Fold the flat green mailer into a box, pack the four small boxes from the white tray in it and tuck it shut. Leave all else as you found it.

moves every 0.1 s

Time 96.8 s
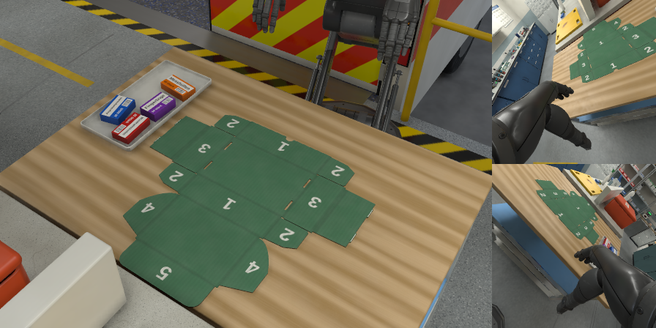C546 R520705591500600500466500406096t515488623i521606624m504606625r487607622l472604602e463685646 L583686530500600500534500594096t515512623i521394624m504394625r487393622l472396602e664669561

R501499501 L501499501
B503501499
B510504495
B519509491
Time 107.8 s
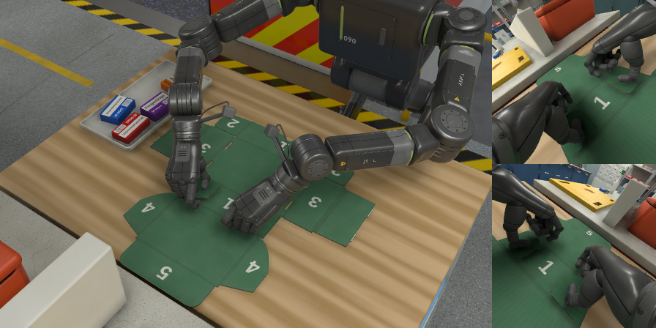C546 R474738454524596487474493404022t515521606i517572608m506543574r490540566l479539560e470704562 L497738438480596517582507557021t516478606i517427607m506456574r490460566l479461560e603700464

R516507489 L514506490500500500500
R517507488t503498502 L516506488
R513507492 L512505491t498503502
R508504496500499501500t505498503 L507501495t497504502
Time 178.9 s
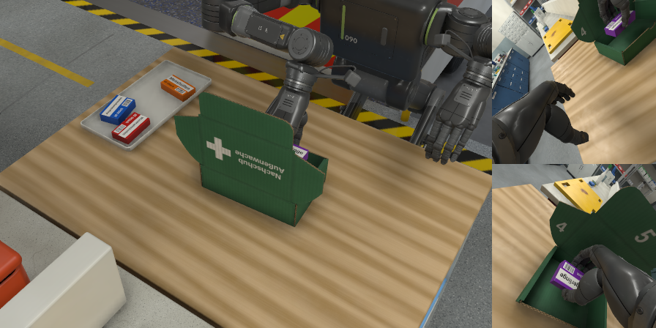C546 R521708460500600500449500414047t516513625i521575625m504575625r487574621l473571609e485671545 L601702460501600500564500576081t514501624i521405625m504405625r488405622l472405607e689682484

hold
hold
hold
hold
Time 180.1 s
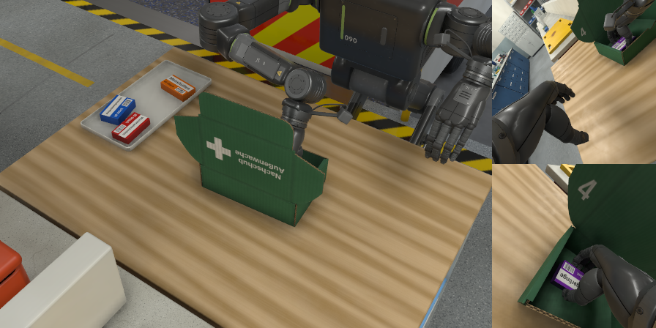C546 R520732460500600500449500414047t515513624i521575625m504575625r487574622l473571609e483683544 L601701461501600499564500576081t514501624i521405625m504405625r488405622l472405607e689682485

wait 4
R499498501
hold
hold
R499499502
hold
hold
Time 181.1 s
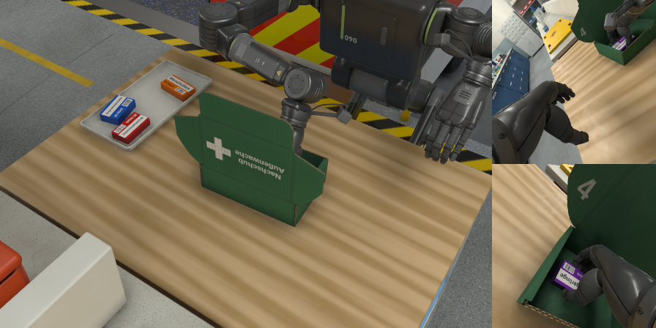C546 R520732460500600500449500414047t515513624i521575625m504575625r487574622l473571609e483683545 L601701461501600500564500576081t514501624i521405625m504405625r488405622l472405607e689682485

Rt500507500i500496500m500498500
R500499501500501500500t501500500i500499500m500499500r500499500
Rt500499500i500501500m500501500r500501500l500501500
R500499501500500500500t500499500i500502500m500502500r500502500l500502500
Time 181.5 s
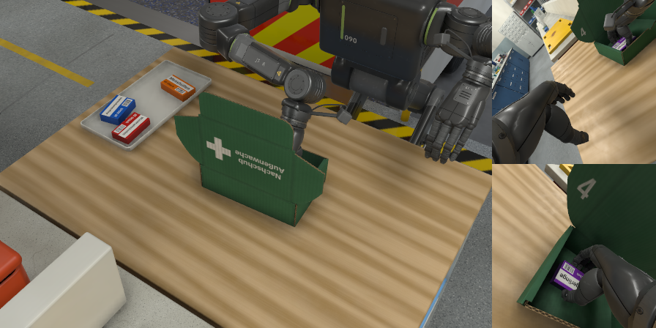C546 R520732460500600500449500414049t515511624i521575626m504575626r487574622l473571609e483684544 L601701461501600500564500576081t514501624i521405625m504405625r488405622l472405607e689682485

Rt499499500i500503500m500503500r500503500l500503500
R500495501t500498500i500503500m500503500r500504500l500504500
R500476501t500493500i500509500m500510500r500511500l500513500
R499454502t500489500i500514500m500514500r500515500l500517499
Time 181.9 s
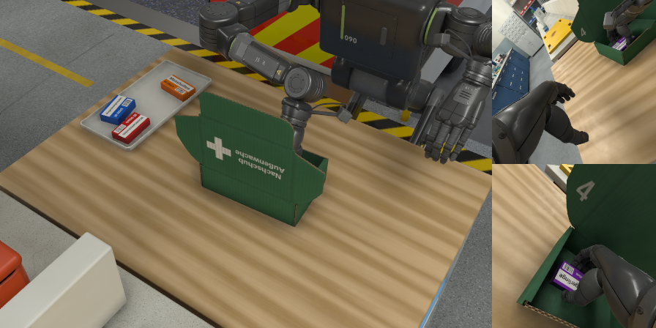C546 R520730460500600500449500414057t515508625i521580626m504580626r487580622l473578609e483682544 L601701461501600500564500576081t514501624i521405625m504405625r488405622l472405607e689682485

R498441503t500485500i500518500m500518500r500517500l500518497e502469502
R494443507t500484499i500515500m500518500r500518500l500515495e499470506
R482454518500499500500t500488498i500514498m500515499r500515500l500512495e488478516
R469465530l499508496e475486530
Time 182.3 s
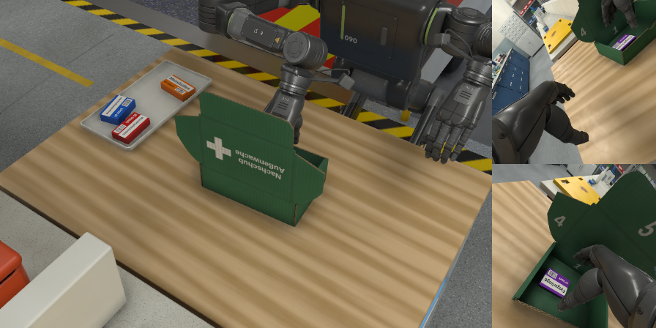C546 R518709463500600500449500414096t515490624i521601625m504602626r487603622l473599605e482672547 L601701461501600500564500576081t514501624i521405625m504405625r488405622l472405607e689682484

R460474539500499500500l499505497e469491538
R458476540499499500500m500501500e469494542
R458480540500498500500e472496543
R457482538500498501500
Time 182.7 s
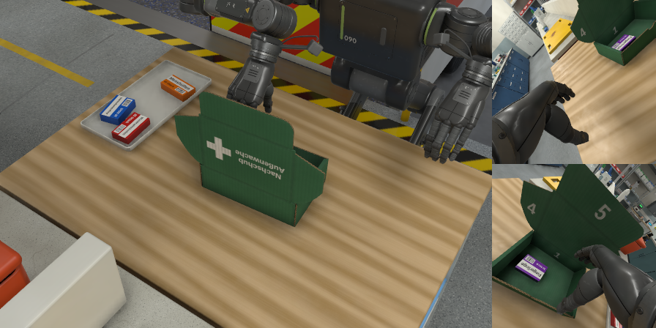C546 R502700477500600499451499413096t515487623i521605624m504606625r487606622l473601604e470669563 L601701461501600499565500576081t514501624i521405625m504405625r488405622l472405607e689682484

R455486538
R454489538500498500500
R452494537500498500500
R451498536500498500500e484509550
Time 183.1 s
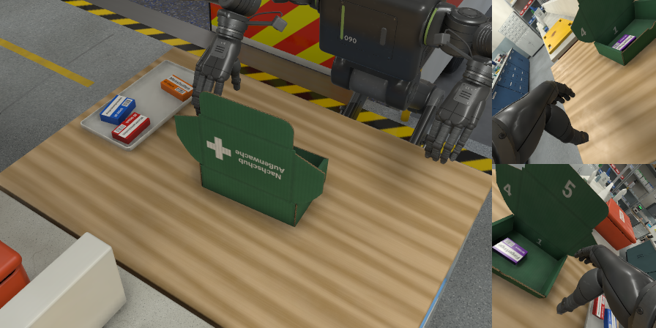C546 R485696491499600499453498412096t515487623i521605624m504606625r487606622l473601604e461671581 L601701461501600500564500576081t514501624i521405625m504405625r488405622l472405607e689682485

R450503535500498501500e488508548
R450506534
R450512532500498500500
R449514529500498500500
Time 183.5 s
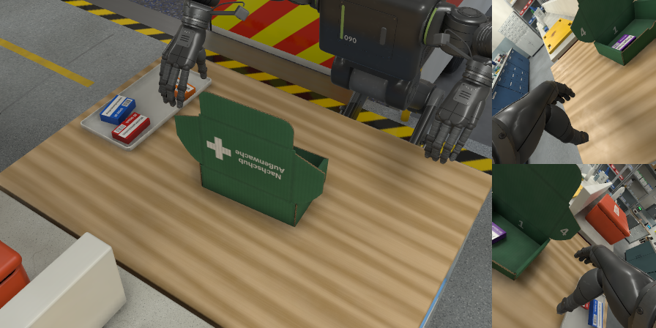C546 R465698504498600498455498411096t515487623i521605624m504606625r487606622l473601604e457676599 L601701461501600500564500576081t514501624i521405625m504405625r488405622l472405607e689682485

R449517528500498500500
R449517527500498500500
R449518526500498500500
R450517526500498500500
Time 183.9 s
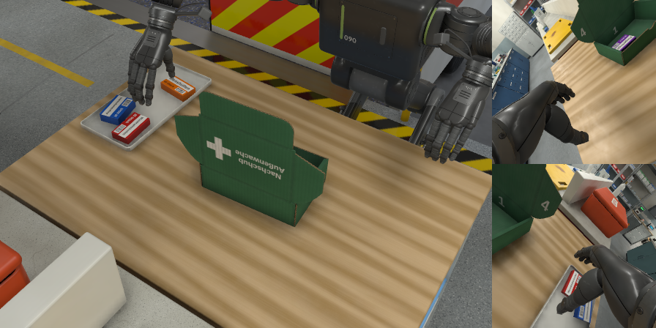C546 R445705514499600499458498409096t515487623i521605624m504606625r487606622l473601604e457681612 L601701461501600499564500576081t514501624i521405625m504405625r488405622l472405607e689682485

R449514527501498500500e502505520
R449509528501498499500e502502515
R448503528501498499500e502500511
R452499528500498500500
